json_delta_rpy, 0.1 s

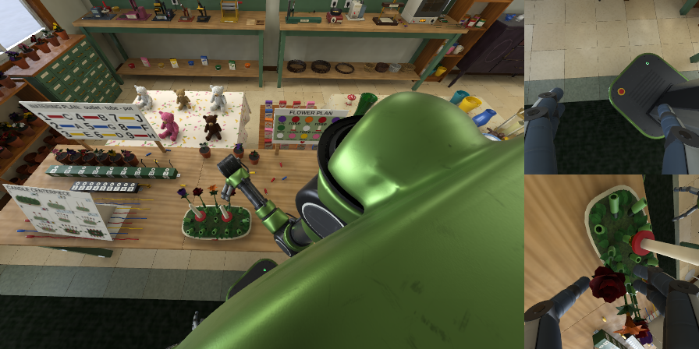R 494 -193 1026, -3 37 -93, -42 84 35, 59, tips 0 -39 145, 12 38 146, -12 37 146. L 160 231 706, 30 -34 -89, -78 -62 -3, 126, tips 0 75 145, 12 -74 147, -12 -74 147. Base. Head -42 57. Camera 109 -54 1810, 39 -36 -85, -67 -75 1

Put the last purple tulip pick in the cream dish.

{"right": {"position": {"x": 1.6, "y": -4.9, "z": 11.2}}}
